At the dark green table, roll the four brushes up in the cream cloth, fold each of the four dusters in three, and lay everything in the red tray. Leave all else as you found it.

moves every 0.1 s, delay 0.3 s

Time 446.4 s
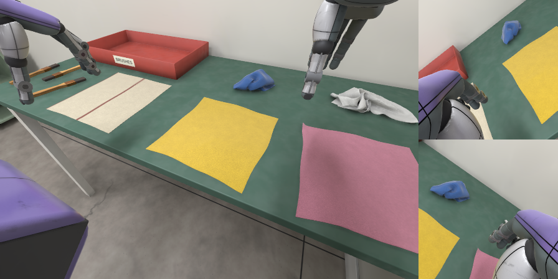C544 R540530320500600500547500588096t515488623i521606624m504606625r487607622e587499253 L436536326500600500453500412096t515512623i521394624m504394625r487393622e379537272 E528544

hold
E511498
E536492
E567486
E591480
E594480
E573484
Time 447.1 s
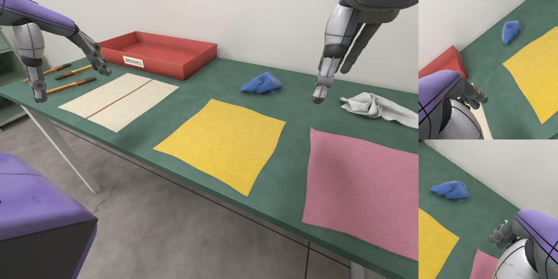C542 R550530314500600500557500582096t515488623i521606624m504606625r487607622e589500243 L447536332500600500443500418096t515512623i521394624m504394625r487393622e385537285 E534542

hold
hold
hold
hold
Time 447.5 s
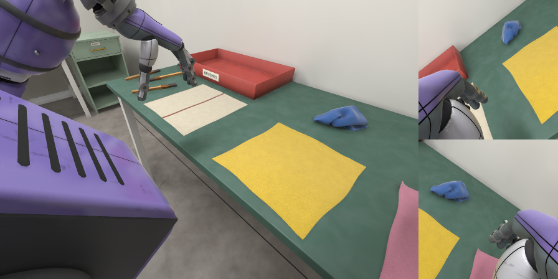C538 R573532294500600500580500561096t515488623i521606624m504606625r487607622e589501214 L481538342500600500421500439096t515512623i521394624m504394625r487393622e407539317 E553538

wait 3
E493501
E473502
E441504
E407506
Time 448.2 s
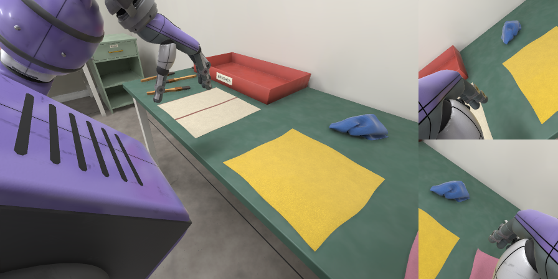C538 R576532291500600500582500557096t515488623i521606624m504606625r487607622e588501210 L486538343500600500418500443096t515512623i521394624m504394625r487393622e411539321 E555538

E377507
E358509
E352509
E358509
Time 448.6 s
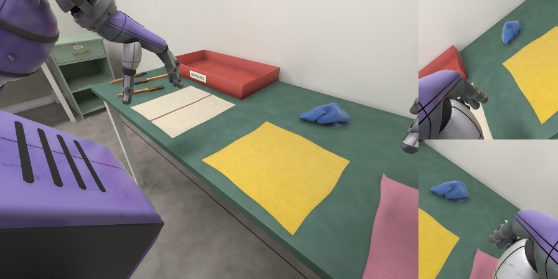C539 R558532308500600500565500576096t515488623i521606624m504606625r487607622e590501233 L458537336500600500435500424096t515512623i521394624m504394625r487393622e391539296 E541539

E375507
E403506
E440504
hold
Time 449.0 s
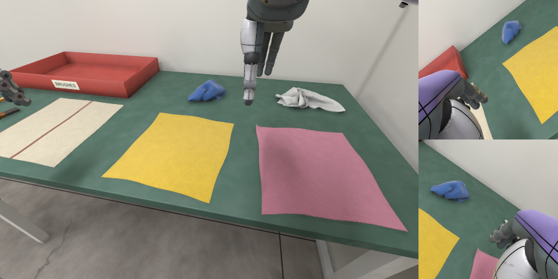C541 R510531327500600500517500598096t515488623i521606624m504606625r487607622e576500279 L410537301500600500483500401096t515512623i521394624m504394625r487393622e372538232 E510541

hold
hold
hold
hold
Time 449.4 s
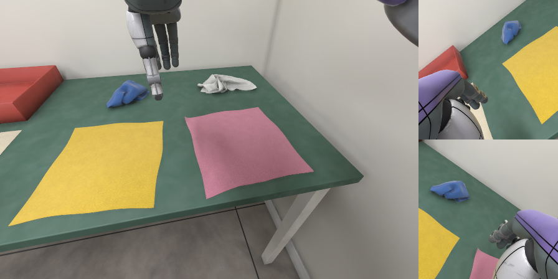C542 R477530326500600500484500599096t515488623i521606624m504606625r487607622e555500302 L391536268500600500516500401096t515512623i521394624m504394625r487393622e379537190 E491542

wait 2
B500501500
B500503500
B500505500
B500508500
B500510501
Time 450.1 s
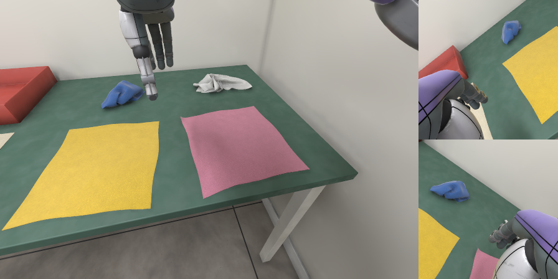C542 R476530325500600500483500598096t515488623i521606624m504606625r487607622e554500302 L391536266500600500517500402096t515512623i521394624m504394625r487393622e379537189 E490542

B500512501
B500514501
B500517500
B500519500
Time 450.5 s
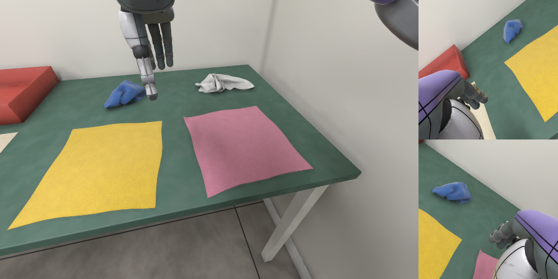C542 R476530325500600500483500598096t515488623i521606624m504606625r487607622e554500302 L391536266500600500517500402096t515512623i521394624m504394625r487393622e379537189 E490542

B500521501
B500523501
B500525501
B500527501
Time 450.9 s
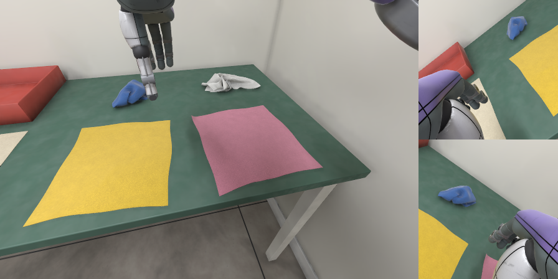C542 R476530325500600500483500598096t515488623i521606624m504606625r487607622e554500303 L391536266500600500517500402096t515512623i521394624m504394625r487393622e379537189 E490542

B500529501
B500530501
B500532501
B500533501
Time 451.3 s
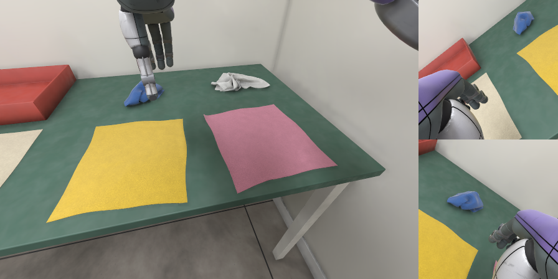C542 R476530325500600500483500598096t515488623i521606624m504606625r487607622e553500302 L391536266500600500517500402096t515512623i521394624m504394625r487393622e378537189 E490542

B500535501
B500536501
B500537502
B500538502
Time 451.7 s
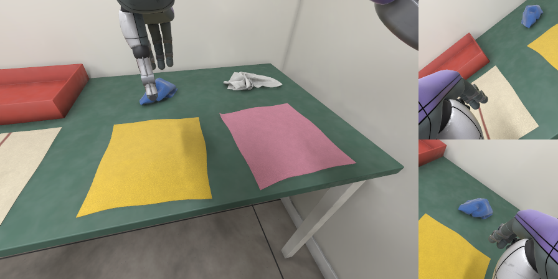C542 R476530325500600500483500598096t515488623i521606624m504606625r487607622e554500303 L391536266500600500517500402096t515512623i521394624m504394625r487393622e379537189 E490542

B500539501
B500539501
B500541502
B500542502
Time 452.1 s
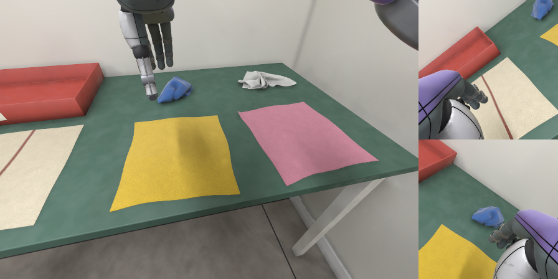C542 R476530325500600500483500598096t515488623i521606624m504606625r487607622e553500302 L391536266500600500517500402096t515512623i521394624m504394625r487393622e377537189 E490542

B500542501
B500543501
B500543502
B500542502
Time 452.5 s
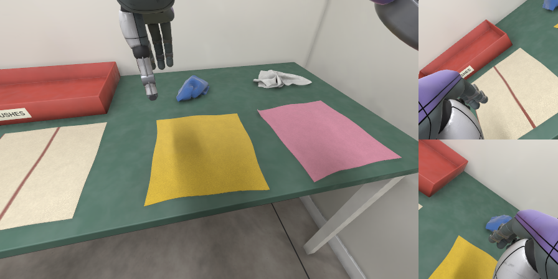C542 R476530325500600500483500598096t515488623i521606624m504606625r487607622e552500302 L391536266500600500517500402096t515512623i521394624m504394625r487393622e377537188 E490542

B500542502
B500542501
B500542501
B500540501
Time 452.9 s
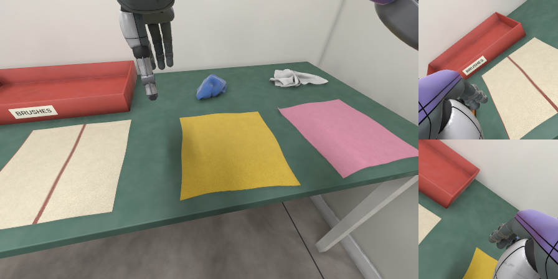C542 R476530325500600500483500598096t515488623i521606624m504606625r487607622e555500303 L391536266500600500517500402096t515512623i521394624m504394625r487393622e379537189 E490542

B499540502
B499540502
B500540502
B500539501
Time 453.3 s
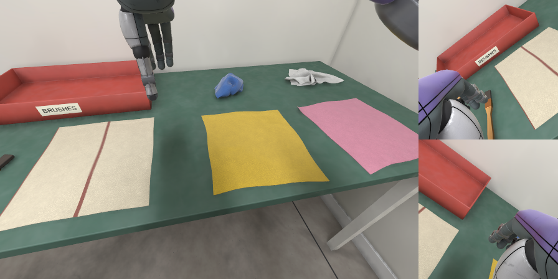C542 R476530325500600500483500598096t515488623i521606624m504606625r487607622e552500302 L391536266500600500517500402096t515512623i521394624m504394625r487393622e377537188 E490542

B500537501
B500536501
B500534501
B500534501
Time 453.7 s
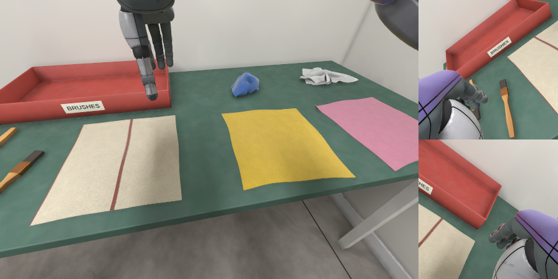C542 R476530325500600500483500598096t515488623i521606624m504606625r487607622e555500303 L391536266500600500517500402096t515512623i521394624m504394625r487393622e380537189 E490542

B500532501
B500530502
B500528501
B500527501
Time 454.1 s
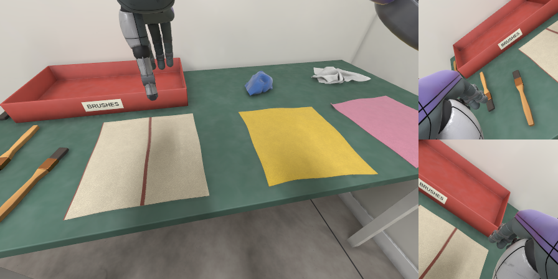C542 R476530325500600500483500598096t515488623i521606624m504606625r487607622e553500302 L391536266500600500517500402096t515512623i521394624m504394625r487393622e378537189 E490542

B500525501
B500523501
B500521501
B500519501
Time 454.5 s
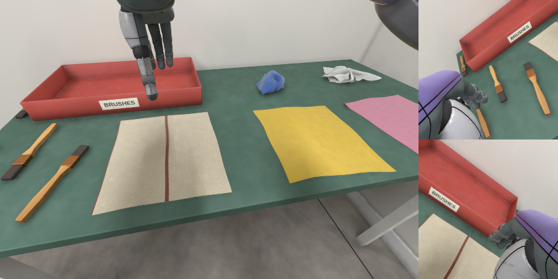C542 R476530325500600500483500598096t515488623i521606624m504606625r487607622e553500302 L391536266500600500517500402096t515512623i521394624m504394625r487393622e378537189 E490542

B500517501
B500514500
B500512500
B500510500
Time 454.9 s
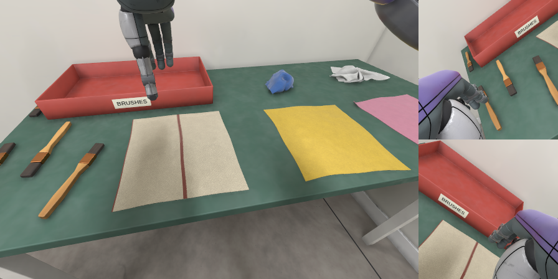C542 R476530325500600500483500598096t515488623i521606624m504606625r487607622e554500303 L391536266500600500517500402096t515512623i521394624m504394625r487393622e379537189 E490542

B500508500
B500505500
B500503500
hold
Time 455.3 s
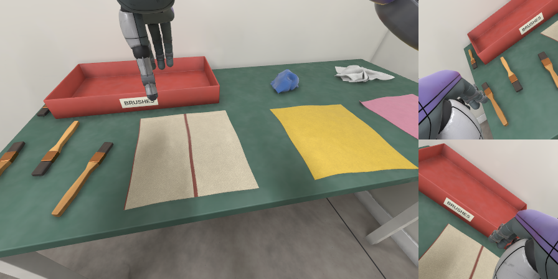C542 R476530325500600500483500598096t515488623i521606624m504606625r487607622e554500302 L391536266500600500517500402096t515512623i521394624m504394625r487393622e379537189 E490542

hold
hold
hold
hold
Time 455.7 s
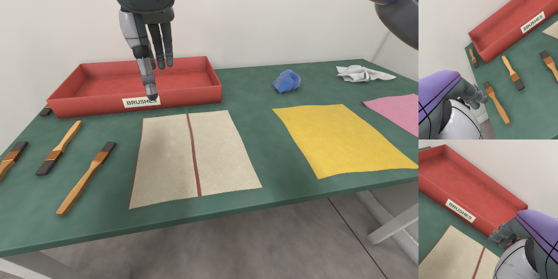C542 R476530325500600500483500598096t515488623i521606624m504606625r487607622e554500302 L391536266500600500517500402096t515512623i521394624m504394625r487393622e379537189 E490542

R500501500 L500501500
Re501497500 Le501497496
Re501495500 Le502495494
Re501494500 Le503494493
Re501495500 Le503494493
Re501494500 Le503492492
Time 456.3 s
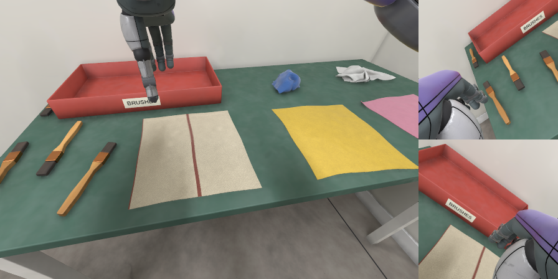C542 R476532326500600500483500599096t515488623i521606624m504606625r487607622e555501303 L391538267500600500517500402096t515512623i521394624m504394625r487393622e380538188 E490542

Re502493500 L500501500e503491491
Re502491500 Le504490491
R500501500e502490500 Le504489490
Re502490500 Le505488490
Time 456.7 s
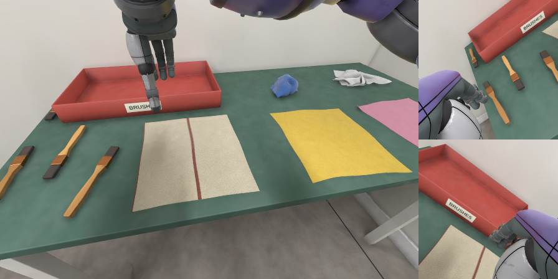C542 R476538327500600500483500598096t515488623i521606624m504606625r487607622e555503304 L390544268500600500517500402096t515512623i521394624m504394625r487393622e381540186 E490542

R500502500e502490500 Le505487489
Re502489499 Le505486490
Re501489499 L500501500e505486490
Re501489499 Le505486491
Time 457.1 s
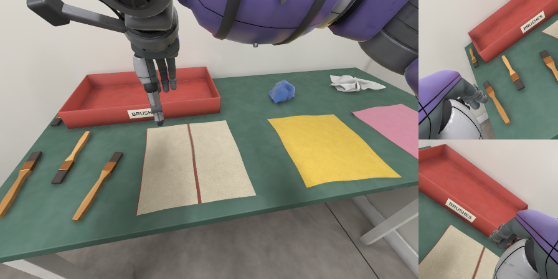C542 R475546329500600500483500598096t515488623i521606624m504606625r487607622e555508306 L390552270500600500517500402096t515512623i521394624m504394625r487393622e382544184 E490542

Re501488499 Le505485491
Re501488499 Le505484491
Re501488499 Le505483491
Re501487498 Le504482491
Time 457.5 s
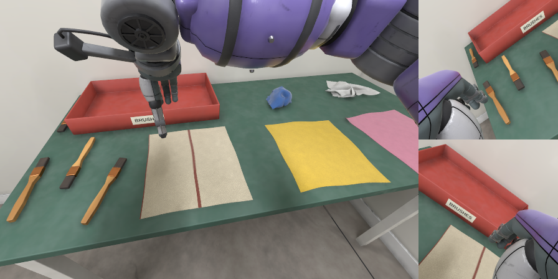C542 R475554331500600500483500598096t515488623i521606624m504606625r487607622e555511307 L390560272500600500517500402096t515512623i521394624m504394625r487393622e383547183 E490542

Re500489498 Le503484493
Re500492498 Le503487495
Re500489498 Le503485494
Re500488497 Le503484494
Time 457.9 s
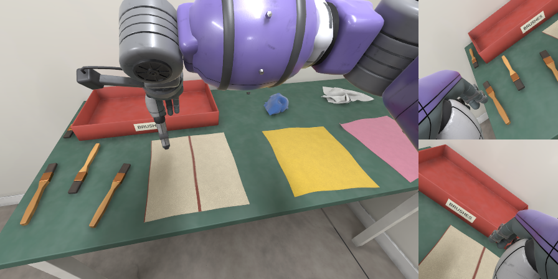C542 R475563333500600500483500598096t515488623i521606624m504606625r487607622e555515309 L389569274500600500517500402096t515512623i521394624m504394625r487393622e385549181 E490542

Re500489497 Le503483494
R500499500e499486495 L500499500e502481494
Re499486495 Le501481495
Re499490496 Le501485496
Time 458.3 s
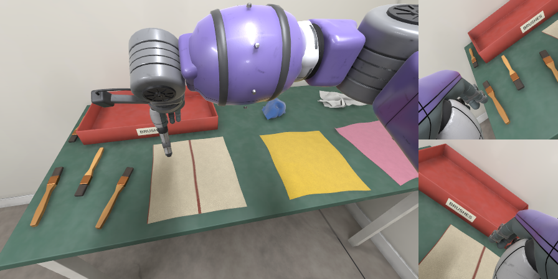C542 R474572335500600500483500598096t515488623i521606624m504606625r487607622e555519310 L389577276500600500517500402096t515512623i521394624m504394625r487393622e385551181 E490542

R500500500e499494497 Le500490498
Re499494497 L500498500e500493499
Le500495499
R500498500
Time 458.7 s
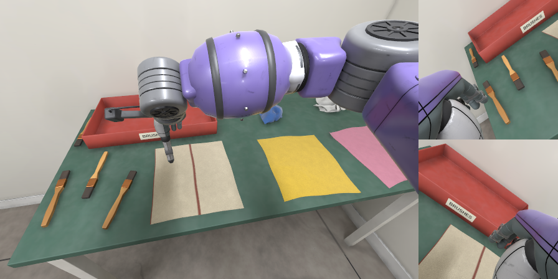C542 R474580339500600500483500599096t515488623i521606624m504606625r487607622e554523312 L388586280500600500517500402096t515512623i521394624m504394625r487393622e385552183 E490542

hold
hold
hold
hold
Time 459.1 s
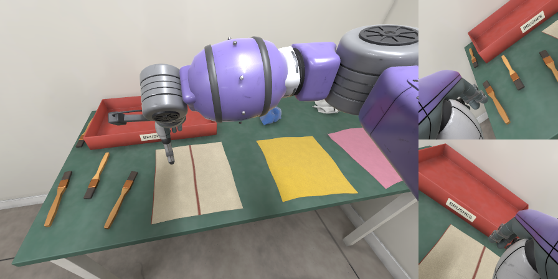C542 R474582340500600500483500599096t515488623i521606624m504606625r487607622e553523312 L388588280500600500517500402096t515512623i521394624m504394625r487393622e385552183 E490542

hold
E512503
E538510
E570519
E593526
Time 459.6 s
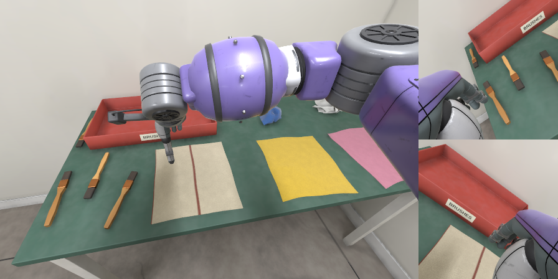C542 R474582340500600500483500599096t515488623i521606624m504606625r487607622e554523312 L388588281500600500517500401096t515512623i521394624m504394625r487393622e385552183 E490542

E597528
E576522
hold
hold
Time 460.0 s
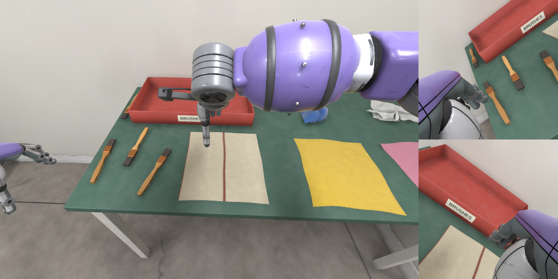C547 R510580343500600500516500599096t515488623i521606624m504606625r487607622e577521291 L410586315500600500485500401096t515512623i521394624m504394625r487393622e376550223 E509547

hold
hold
hold
hold
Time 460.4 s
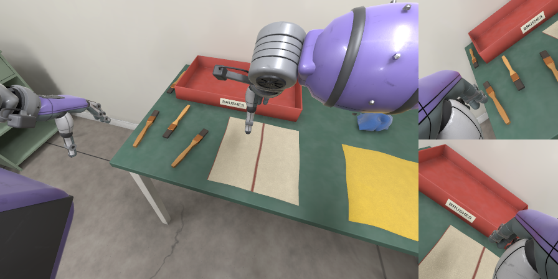C550 R528579341500600500531500595096t515488623i521606624m504606625r487607622e586521279 L425585328500600500469500405096t515512623i521394624m504394625r487393622e376549243 E518550

hold
E500507
E500528
E500554
E500572
E500568
E500546
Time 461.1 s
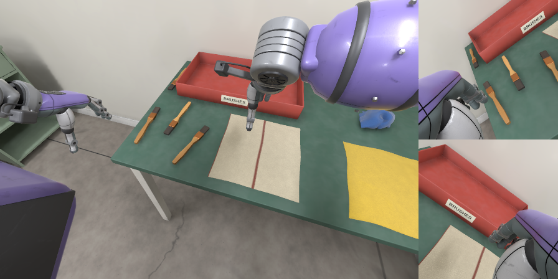C552 R528579341500600500531500595096t515488623i521606624m504606625r487607622e586520279 L425584329500600500469500405096t515512623i521394624m504394625r487393622e377549244 E518552

hold
hold
hold
hold
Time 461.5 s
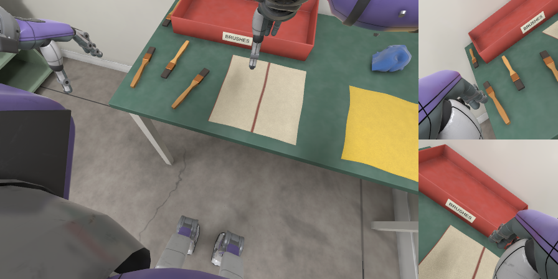C567 R528574345500600500531500595096t515488623i521606624m504606625r487607622e586516284 L425580333500600500469500405096t515512623i521394624m504394625r487393622e377545248 E518567

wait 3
Lr500504501
Li501500500m501500500r500524499
Li502500500m502500500r501558481
Li502500500r502558455
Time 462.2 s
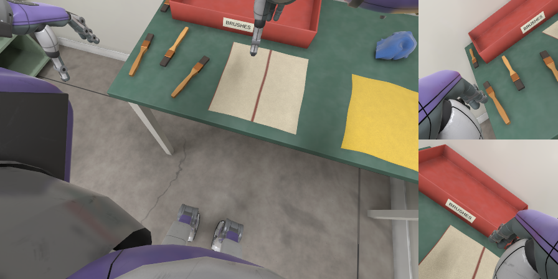C569 R528574346500600500531500595096t515488623i521606624m504606625r487607622e586515284 L425580334500600500469500405096t515512623i521394624m504394625r487394622e377544249 E518569

Lr503535451
hold
hold
Lr500500495
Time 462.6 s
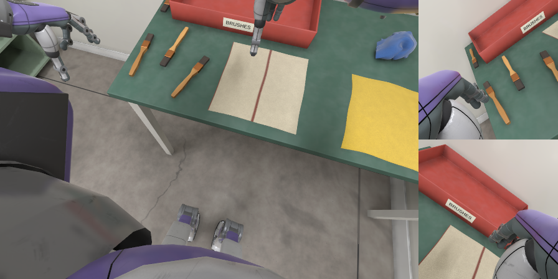C569 R528574346500600500531500595096t515488623i521606624m504606625r487607622e586515284 L425580334500600500469500405096t515512623i523395624m506394625r489457589e377544249 E518569

R502500498 L500500501t500496501i500507501m500504500r500499496
R510502493500499500500 L502500502500502500500t500491501i500512501m500509500
R521504486 L504501504500505500500t500489501i501514500m500512500
R531506480500498500500e531501476 L505501506500507500500t500487500i501512500m500512500
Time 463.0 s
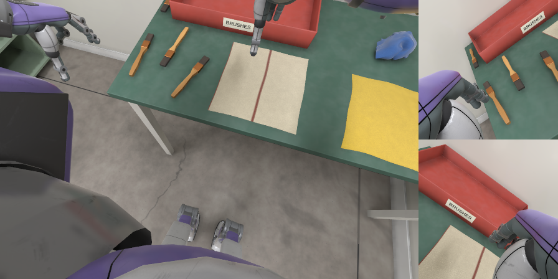C569 R528574346500600500531500595096t515488623i521606624m504606625r487607622e586515284 L425580334500600500469500405096t515511623i523397625m506395625r490460567e377544249 E518569

R538507475500498500500e536501469 L506500508500508500500t500488500i500512500m500512500
R540508473500498500500e536502465 L507500509500508500500t500488500i500513500m500512500
R540509473499498500500e535504462 L507502508500508500500t500487500i500512500m500512500
R539507474500497500500e531504460 L506501509501508500500t500488500i500505500m500512500
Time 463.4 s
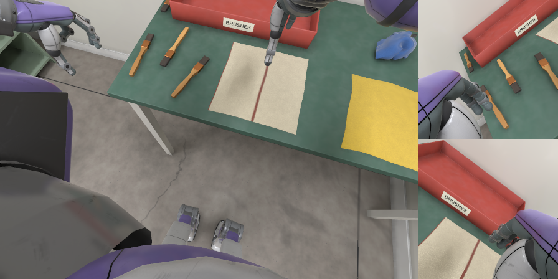C569 R538576340500600500529500596096t515488623i521606624m504606625r487607622e593516279 L426580336500600500462500407072t515497624i524413625m506408625r490460566e376543251 E518569

R540508473e529505457 L506501508500509500500i500504500m501505500
R540508473500498500500e527505454 L506501508500509500500t500498500i500502500m501504500
R540508473499498500500e525505451 L507501508500508500500t500501500i500501500m500501500
R540508473499497500500e520505450 L507501508500508500500t500494499i499504499m500505499r500500498
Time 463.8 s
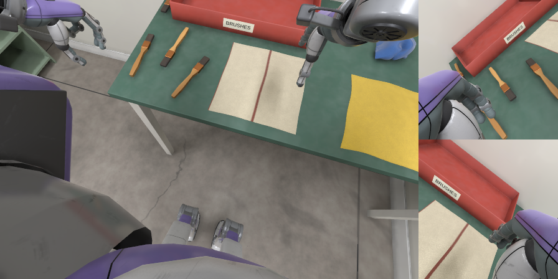C569 R554580329500600501525499597096t515488623i521606624m504606625r487607622e608518263 L429581340500600500452500413043t515482624i524425625m506424625r490460566e376540256 E518569

R540507474 L506501509500508500500t500498500i500501500m500501500r500501500
R540507474500498500500 L506501509500509500500i500499500
R538508474500498500500 L506501508500508500500r500500501
R536508476500498500500 L506500508500507500500
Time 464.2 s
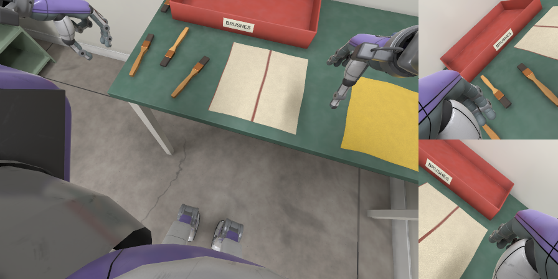C569 R573583316500600500522500598096t515488623i521606624m504606625r487607622e620521237 L432581344500600500440500420035t515478624i523429625m506428625r490460565e376536263 E518569

R531506479500498500500 L505501506500507500500
R523505484 L504501505500505500500
R515503490 L503500503500503500500
R508501496 L501500502
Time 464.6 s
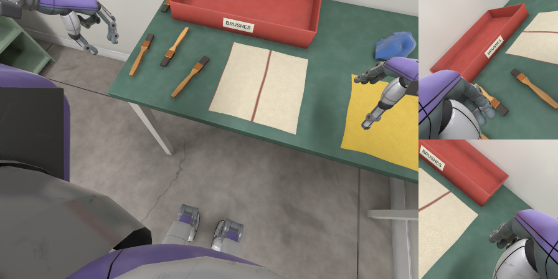C569 R588586306500600501519500598096t515488623i521606624m504606625r487607622e622524217 L435582347500600500431500427038t515479624i524427625m507427625r490460566e377533268 E518569

R502500499
hold
hold
E503496
